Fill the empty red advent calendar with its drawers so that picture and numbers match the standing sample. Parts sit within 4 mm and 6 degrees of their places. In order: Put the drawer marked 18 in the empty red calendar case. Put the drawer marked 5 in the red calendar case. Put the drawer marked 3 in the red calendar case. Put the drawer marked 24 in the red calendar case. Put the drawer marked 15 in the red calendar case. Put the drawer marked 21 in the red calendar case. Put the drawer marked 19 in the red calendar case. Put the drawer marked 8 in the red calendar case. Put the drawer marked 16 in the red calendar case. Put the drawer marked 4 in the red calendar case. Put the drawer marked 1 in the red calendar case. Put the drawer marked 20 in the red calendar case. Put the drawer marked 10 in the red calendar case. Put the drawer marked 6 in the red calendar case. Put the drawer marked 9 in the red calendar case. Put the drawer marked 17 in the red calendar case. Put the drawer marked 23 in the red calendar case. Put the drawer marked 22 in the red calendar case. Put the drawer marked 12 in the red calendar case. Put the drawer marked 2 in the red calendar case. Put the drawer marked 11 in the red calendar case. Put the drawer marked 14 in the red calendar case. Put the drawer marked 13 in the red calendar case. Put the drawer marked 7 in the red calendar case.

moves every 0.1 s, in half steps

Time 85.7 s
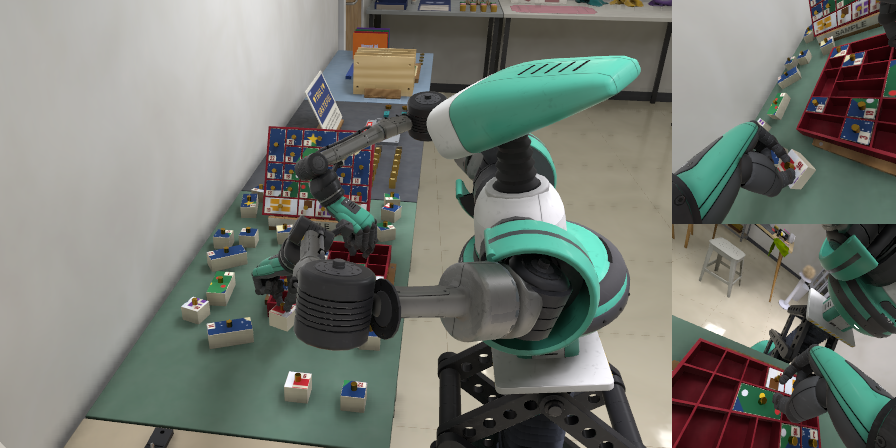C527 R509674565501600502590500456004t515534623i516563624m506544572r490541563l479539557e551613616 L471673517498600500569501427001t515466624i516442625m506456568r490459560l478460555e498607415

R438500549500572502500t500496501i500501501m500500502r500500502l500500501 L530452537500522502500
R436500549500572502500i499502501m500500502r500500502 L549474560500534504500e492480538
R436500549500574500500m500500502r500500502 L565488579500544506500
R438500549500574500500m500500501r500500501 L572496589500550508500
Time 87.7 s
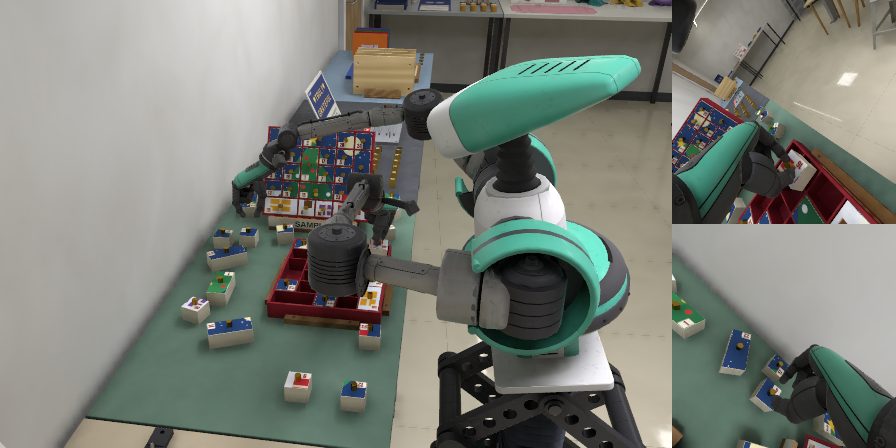C527 R443676615501600498400501496009t515530624i515564625m506543574r490540566l478539559e549611615 L523674580489598515454509412001t516465624i516442625m506456568r490459560l478460555e498624470

R483508511502520500500
R492502504
hold
hold
hold
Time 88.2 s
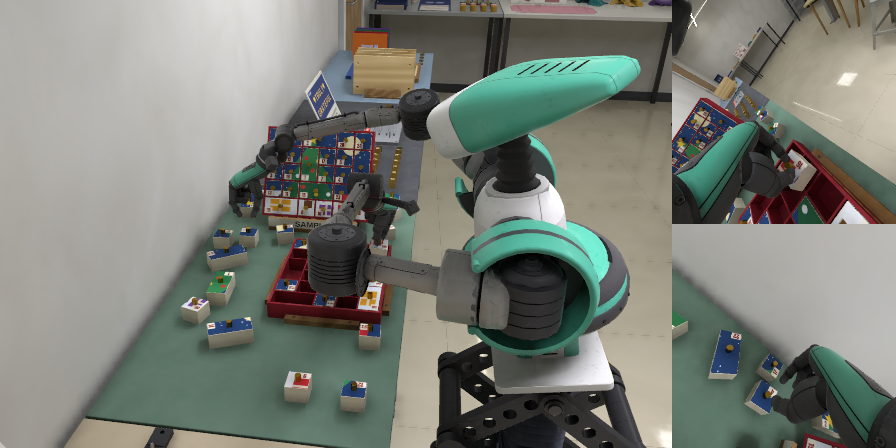C527 R440677617501600499400501505009t515530624i515564625m506543574r490540566l478539559e547611614 L523674580489598515454508412001t516465624i516442625m506456568r490459560l478460555e498624471

hold
R500500498
R502504498 L498504500500504500500
R502506498 L498508502502508500500
R502508498 L500510502504508500500
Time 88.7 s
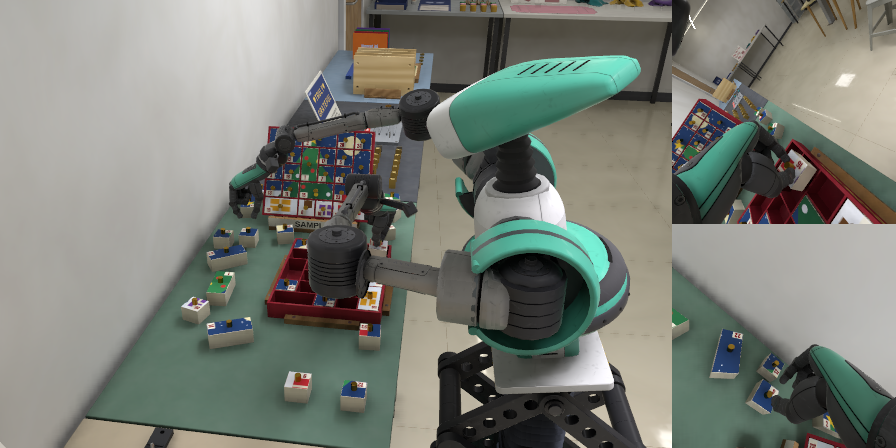C527 R441678617501600499400501505009t515530624i515564625m506543574r490540566l478539559e547611614 L522675581490598516451509413001t516465624i516442625m506456568r490459560l478460555e499625471

R500508498 L504508498502506500500
R500508500 L504506492
R500508500 L504504492
R502508498 L502508496
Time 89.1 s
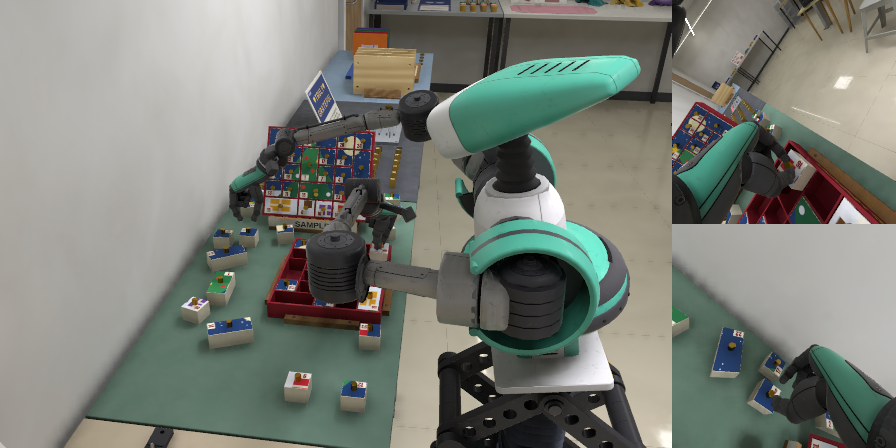C527 R441680616501600499400501505009t515530624i515564625m506543574r490540566l478539559e546612614 L523676580490598517449510415001t516465623i516442625m506456568r490459560l478460555e498627470

R502508498 L500512500t500497500i501505499e502514500
R500510500 L500512502e502520502
R500508500502500502500 L498510502496500498500e504518506
R500508500 L498510504494500496500e508516510
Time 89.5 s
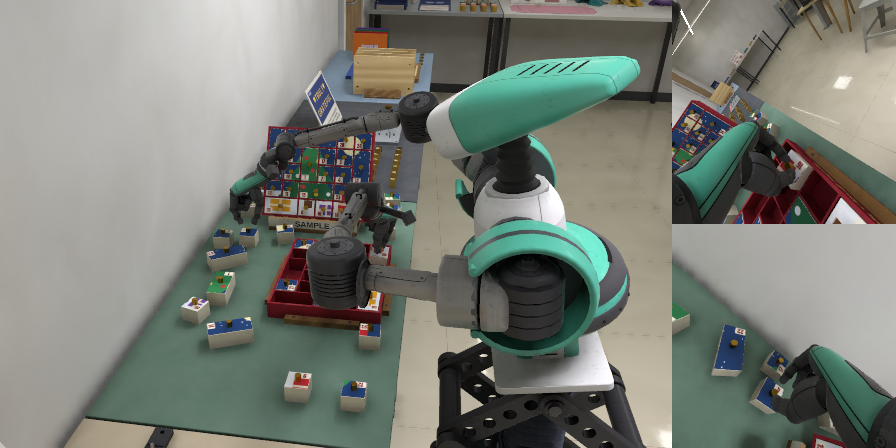C527 R441682616501600500400501505009t515530624i515564625m506543574r490540566l478539559e546613614 L523679580491598516449509414002t515466624i516442626m506456567r490459560l478460555e499630470

R500506500 L498508504494500496500e508514508
R502508498 L498508504494500496500
R500508500 L498510504492500496500
R500506500 L498510504492500496500
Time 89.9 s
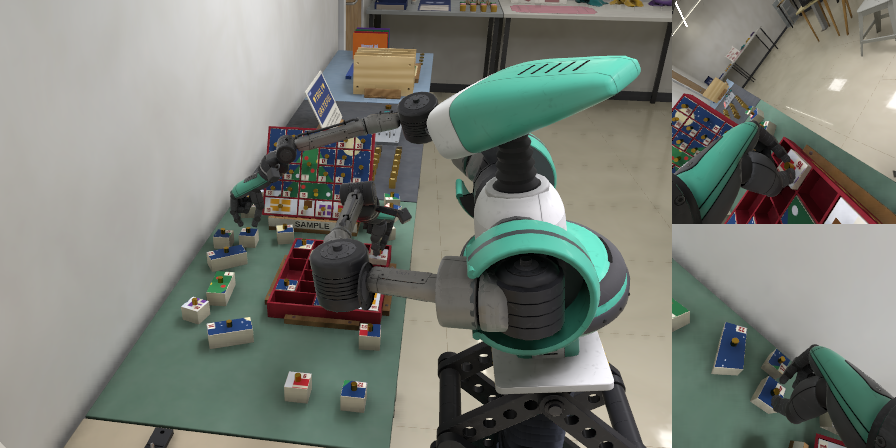C527 R441684616500600500400500505009t515530624i515564625m506543574r490540566l478539559e546613614 L522681581494599511449506414001t515466624i516442626m506456567r490459560l478460555e500632473

R500508500 L498510504494500496500
R500508500 L498510504494500496500
R500508498 L498510504494500496500
R500508498e502512502 L498510504494500496500
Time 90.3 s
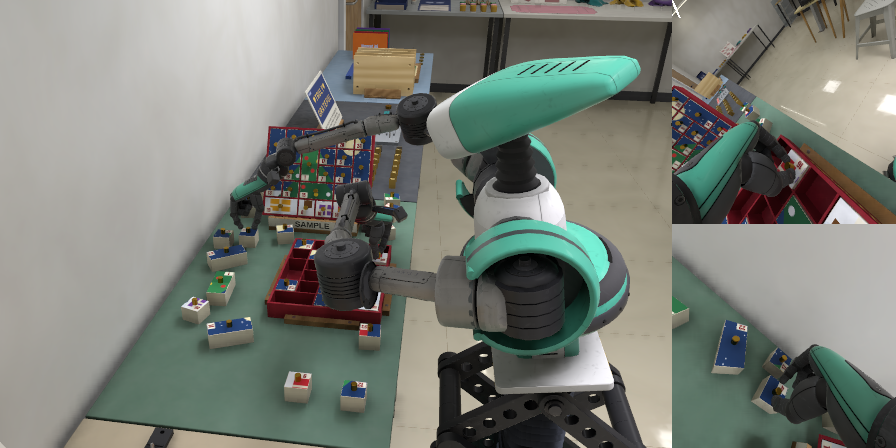C527 R441686616500600500400500505009t515530624i515564625m506543574r490540566l478539559e546614614 L522683582498600506449504414001t515466624i516442626m506456567r490459560l478460555e502634476

R502508500 L496510504494500496500
R502508502 L498508502494500496500
hold
L500500500
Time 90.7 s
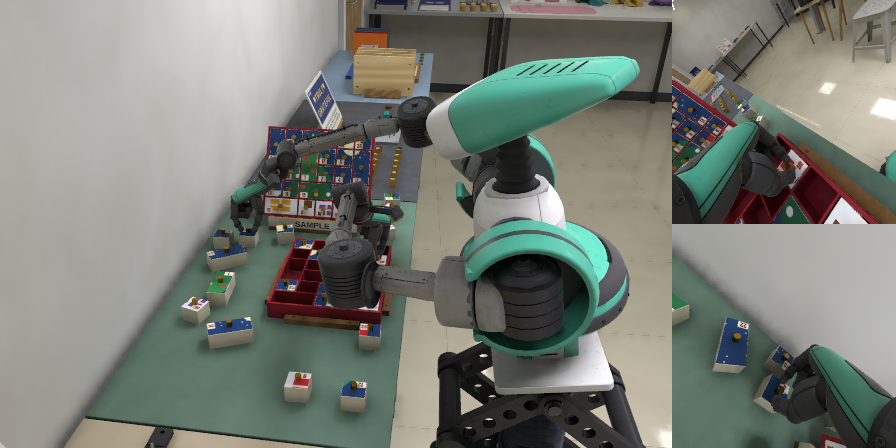C527 R441688616500600500400500505009t515530624i515564625m506543574r490540566l478539559e546616614 L522685582501600502449502414001t515466624i516442626m506456567r490459560l478460555e503635478

hold
hold
Rt500505500i501496500 Lt500497499i500503499
Ri501495500 Lt500499500i500501500
Rt500505500i501495500 Lt500501500i500499500
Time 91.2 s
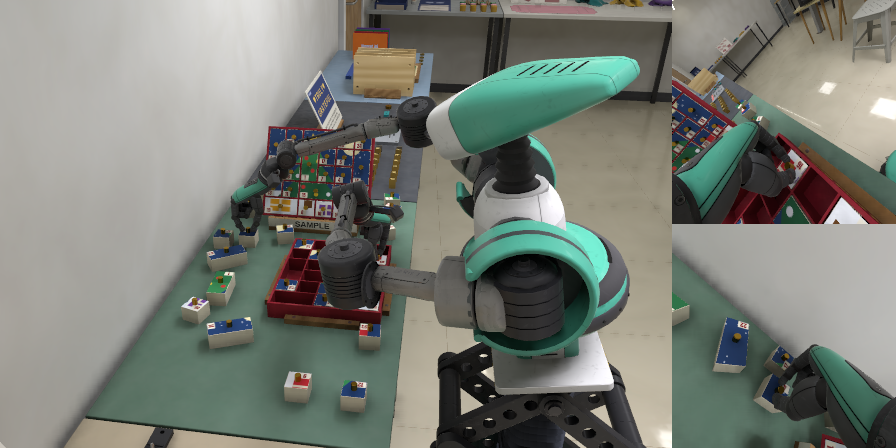C527 R441687616500600500400500505004t515533625i516561626m506543574r490540566l478539559e546616614 L522685582501600502449502414002t515466624i516442626m506456567r490459560l478460555e504635478

Rt500505500i500495500 Lt500502500i500498500
Rt500505500i500495500 Lt500502500i500498500
Rt500503499i500497499 Lt500503500i500497500
Rt500505498i501495498m500500498r500500498l501500498 Lt500503500i499495500m500500502r500500502l500500501
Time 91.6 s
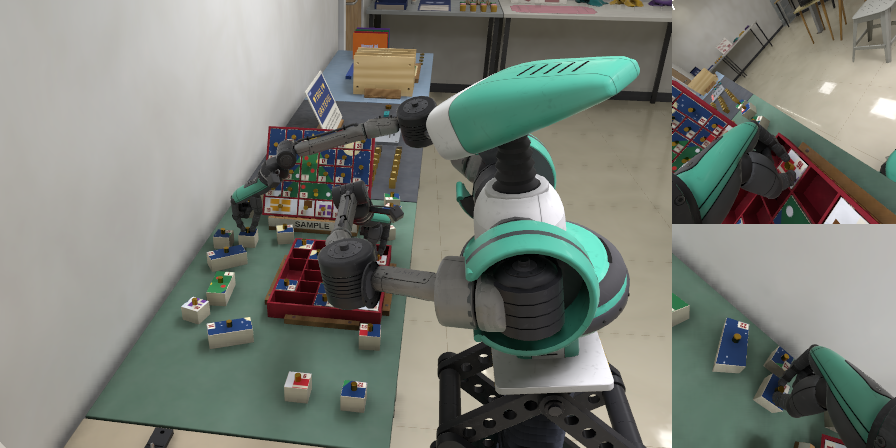C527 R441687616500600500400500505001t515535625i516559626m506543574r490540566l478539559e546616614 L522685582500600502449502414006t515469625i516440626m506456567r490459560l478460555e504635478

Rm500500497r500500497 Lr500501503l500500502
Rt500507498i501493498m500500497l501500497 Lm500500502
Rm500500497r500500497 Lm500500502r500501503l500500502
R500494500 L500494500m500500502
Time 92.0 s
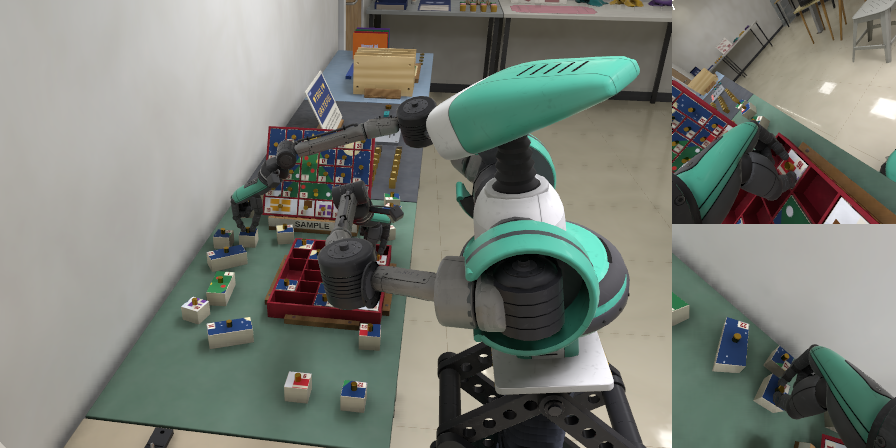C527 R441688616500600500400500505000t515535625i516558626m506543570r490540562l479539556e546616614 L521685582500600502449502414009t515471624i515436626m507456570r490460564l478460557e504635478

R500480500m500500497r500501498l500501499 L500478500m500500502r500500502
R500464498 L496462498500498500500m500500502l501501502
R500446498 L480448493500492500500m500500502
R504438498500498498500 L456448488500480500500m500500502e483466477
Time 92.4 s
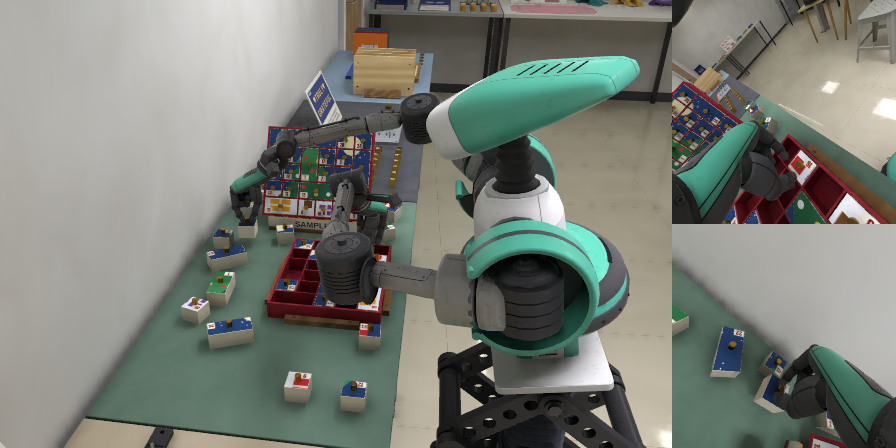C527 R441679616500600500400500505000t515535625i516558626m507544568r491541561l479540555e547614614 L518676581500600502453502412010t515471624i515435626m507456573r490460566l479461559e502632477

R508436494500490498500 L423466479500466500500e478468463
R514448491500476498500 L395484471500456500500e476478455
R527470485502456498500 L377496466500450500500e476484453
R539488480502442498500 L371500466498446500500e482484459
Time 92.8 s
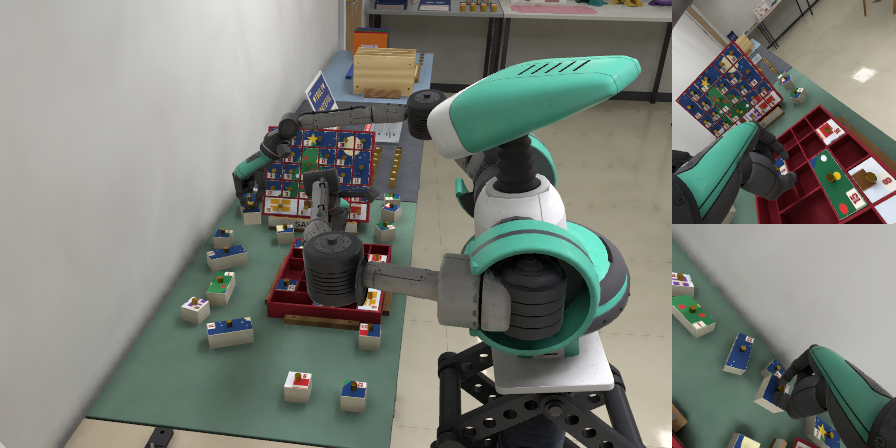C527 R445670614501600501402502481000t515535625i516558626m507544568r491541561l479540555e551612616 L495673575500600502486502401010t515471624i515435626m507456574r490460566l479461559e497626468

R545496476502432498500 L369500466498444500500e485484467
R547498474502428498500 L369498466500444500500e489484475
R549500472502426498500 L369500466500446500500e495488484
R549498470504426498500 L367498466498446502500e500488496
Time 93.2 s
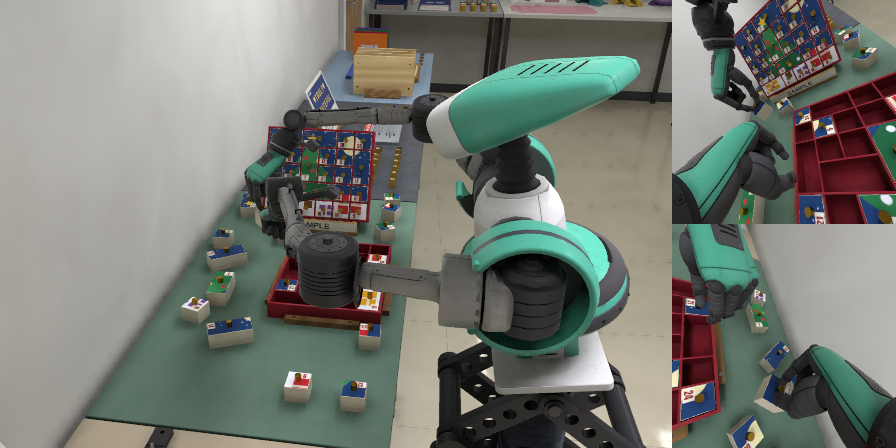C527 R455669608501600504426503433000t515535625i516558626m507544568r491541561l479540555e554615617 L466673567500600502527502404010t515471624i515435626m507456574r490460566l479461559e495623462

R549500472504426498500 L369500466498444502500e504490508
R549502474504426498500 L373504466500446500500e505494522
R549500472502426500500 L381508471500450500500
R549500472502426500500 L401512476500456502500
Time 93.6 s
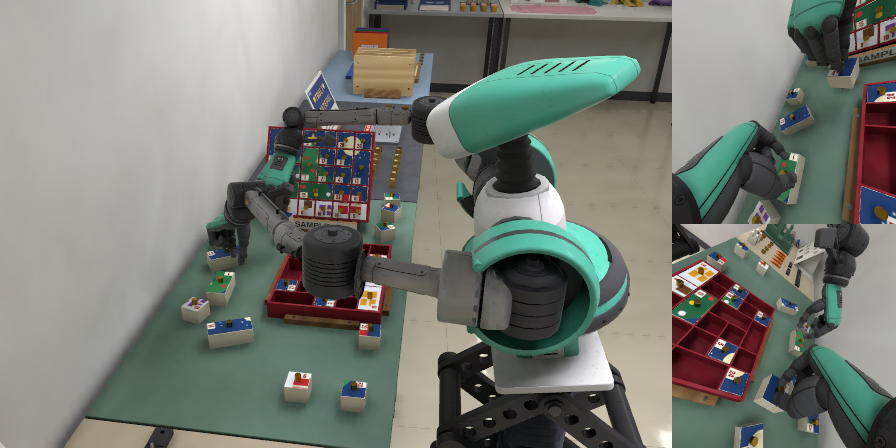C527 R466669603497600507471505404000t515535625i516558626m507544568r491541561l479540555e553616617 L440674560501600501562501421010t515471624i515435626m507456574r490460566l479461559e497622466

R551502472504426500500 L433512483498470502500
R551500472504428500500e494498498 L460508490498484502500
R551500472502428500500t502507499l500500499e494496498 L486502497500494502500
R549500472502426502500e496494498 L498500500
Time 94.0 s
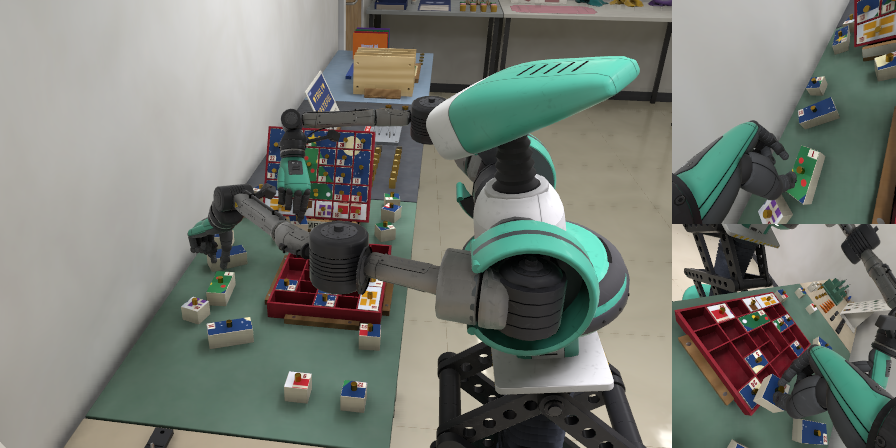C527 R476669597492599506525508403000t515535625i516558626m507544568r491541561l479540555e553616617 L432676558500600501570501429010t515471624i515435626m507456574r490460566l479461559e499624472

R549500472502426502500
R551500474502426502500
R551502474502426502500
R549502474502426502500
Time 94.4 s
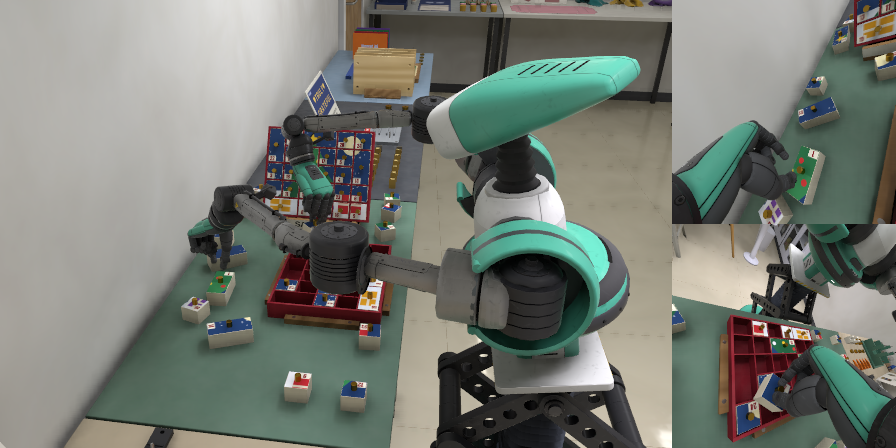C527 R486669592487599501567510426000t515536625i516558626m507544568r491541560l479540554e554615618 L432676558500600501570501429010t515471624i515435626m507456574r490460566l479461559e499624472

R549502474500426502500e508494502
R549500476500430502500
R545502478500434502500
R539510480500444502500
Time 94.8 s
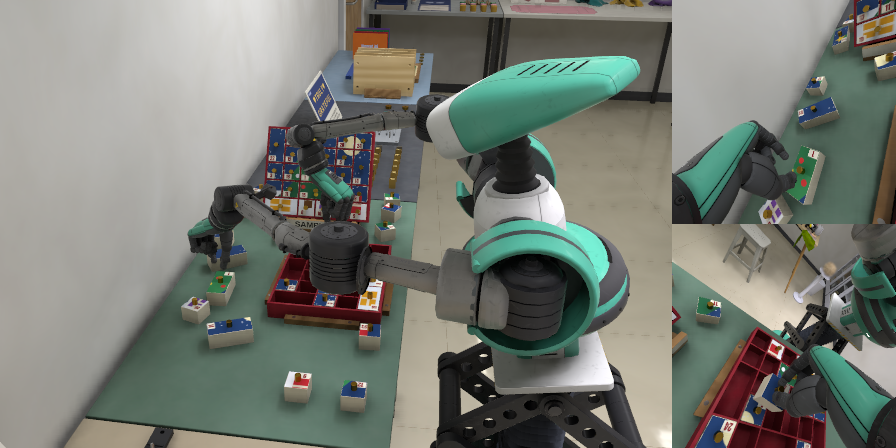C527 R496669587486599494595512470000t515536625i516558626m507544568r491541560l479540554e556615618 L432676558500600501570501429010t515471624i515435626m507456574r490460566l479461559e499624472

R527520485498460502500
R514524493498478500500
R506522498500490500500
R502516498
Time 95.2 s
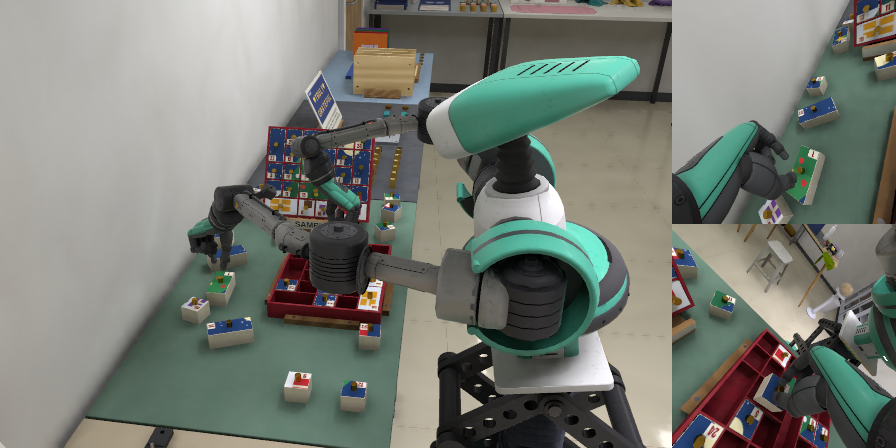C527 R500674585486599490599513490000t515536625i516558626m507544568r491541560l479540554e557616619 L432676558500600501570501429010t515471624i515435626m507456574r490460566l479461559e499624472

hold
hold
hold
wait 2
R500502500500502500500t500507498i501494499 L500500500
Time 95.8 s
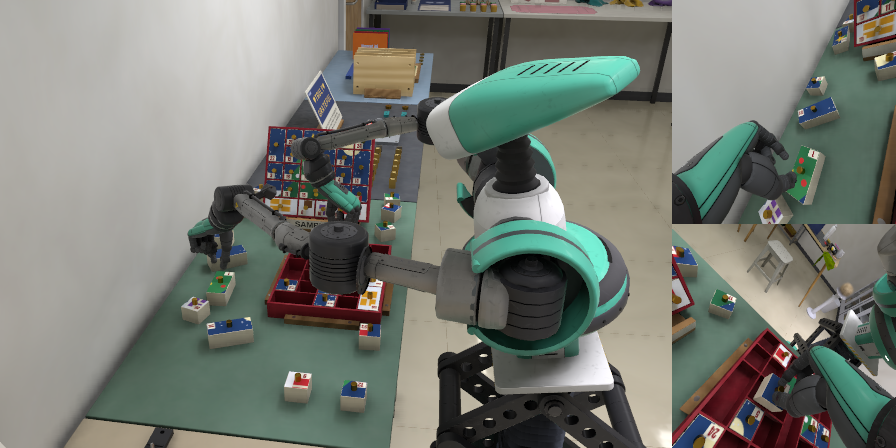C527 R500675585486599490599513490000t515536625i516558626m507544568r491541560l479540554e557617619 L432676558500600501570501429010t515471624i515435626m507456574r490460566l479461559e499624472

R502506502500502502500 L500504500
R502508504500502502500 L502508502
R502510504500502504500 L502508502
R504508504 L500508500
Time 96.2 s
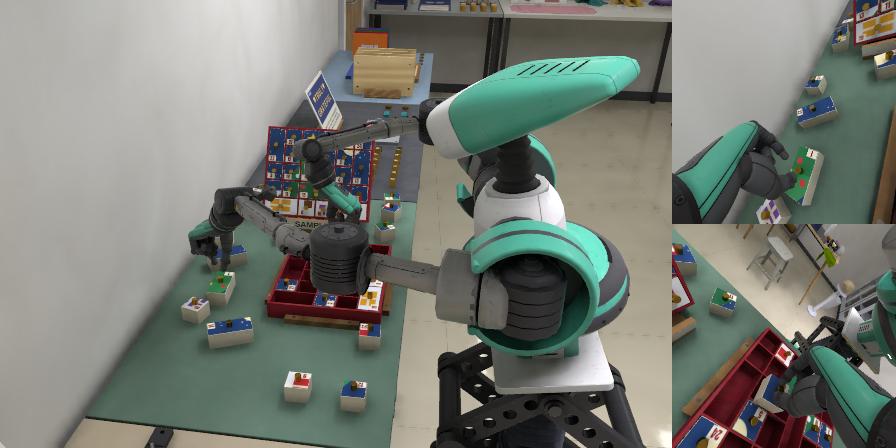C527 R500676585485598490598514489000t515536625i516559626m507543568r491541560l479540554e558617619 L432677558500600501570501429010t515471624i515435626m507456574r490460566l479461559e499624472

R508506504 L500508500
R508504504 L500508500
R504506502 L500508500
R500510500 L500508500
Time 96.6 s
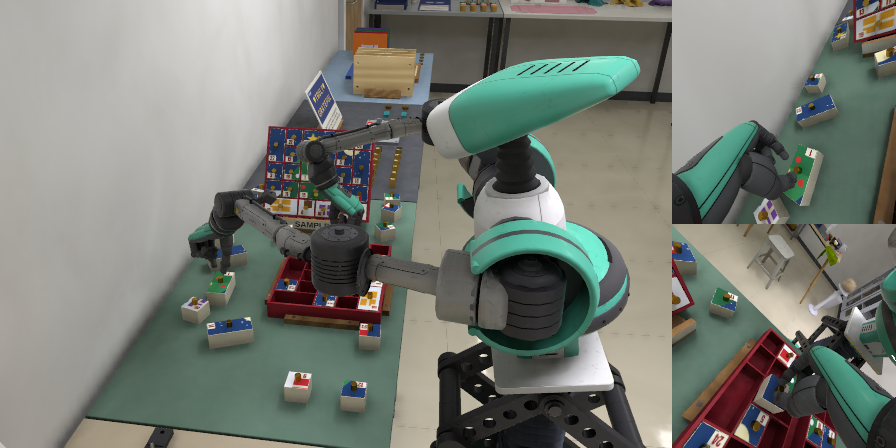C527 R501678586484598490598515488000t515536625i516559626m507543568r491541560l479540554e560618620 L432679558500600501570501429010t515471624i515435626m507456574r490460566l479461559e500625473

R500512498 L500508500
R498510498502502498500 L500508500
R496508496504500494500 L502508500
R496510496506500492500 L502508500
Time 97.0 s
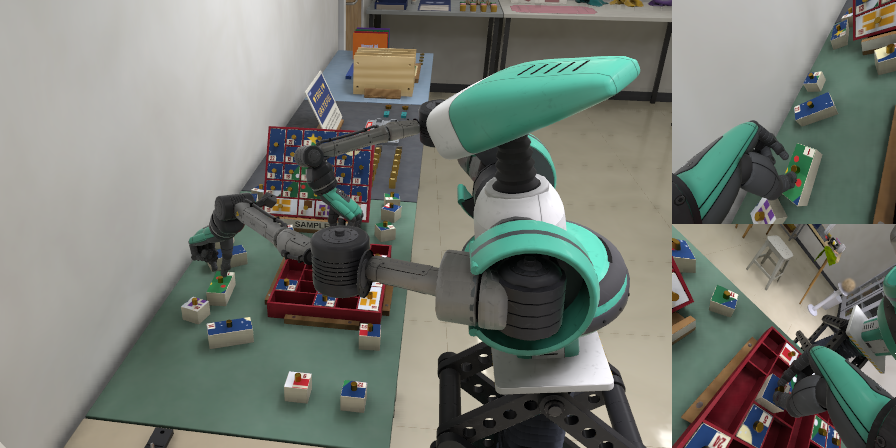C527 R501680586486599492598513488000t515536625i516559626m507543568r491541560l479540554e558618619 L432681559500600501570501429010t515471624i515435626m507456574r490460566l479461559e500626473

R496510496506500494500e482492493 L500508498
R496510498504500494500 L500508498
R496510498504500492500 L502508500
R496512498504500492500 L502510500
